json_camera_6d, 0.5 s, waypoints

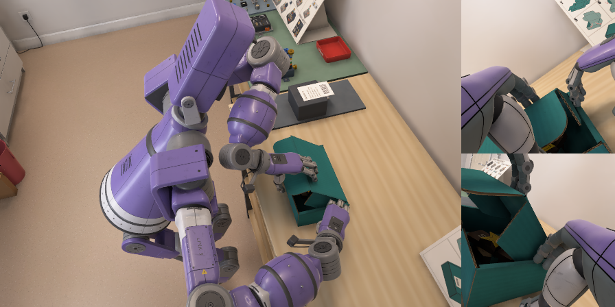R 268 185 1072, 8 20 98, 49 -86 13, 52, tips 15 13 125, 21 82 126, 4 80 125, -12 81 122. L 188 84 1066, 40 54 74, -90 39 21, 80, tips 15 0 124, 21 -94 125, 4 -94 125, -13 -95 122. Base. Camera 1898, -10 -63 -77
{"right": {"position": [0.268, 0.185, 1.072], "rotation": [-0.869, -0.468, 0.162, 0.489, -0.862, 0.134], "gripper": 0.052, "thumb": [0.015, 0.013, 0.125], "index": [0.021, 0.082, 0.126], "middle": [0.004, 0.080, 0.125], "ring": [-0.012, 0.081, 0.122]}, "left": {"position": [0.188, 0.084, 1.066], "rotation": [0.172, 0.749, -0.639, -0.898, 0.386, 0.210], "gripper": 0.080, "thumb": [0.015, 0.000, 0.124], "index": [0.021, -0.094, 0.125], "middle": [0.004, -0.094, 0.125], "ring": [-0.013, -0.095, 0.122]}, "base": [0.000, 0.000, 0.000]}

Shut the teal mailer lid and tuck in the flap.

{"right": {"position": [0.269, 0.187, 1.076], "rotation": [-0.864, -0.476, 0.163, 0.498, -0.855, 0.146], "gripper": 0.050, "thumb": [0.015, 0.014, 0.125], "index": [0.020, 0.077, 0.125], "middle": [0.004, 0.081, 0.126], "ring": [-0.013, 0.081, 0.122]}, "left": {"position": [0.225, 0.094, 1.087], "rotation": [0.172, 0.749, -0.640, -0.956, 0.284, 0.075], "gripper": 0.075, "thumb": [0.015, 0.000, 0.124], "index": [0.021, -0.093, 0.126], "middle": [0.004, -0.093, 0.126], "ring": [-0.013, -0.095, 0.122]}, "base": [0.000, 0.000, 0.000]}
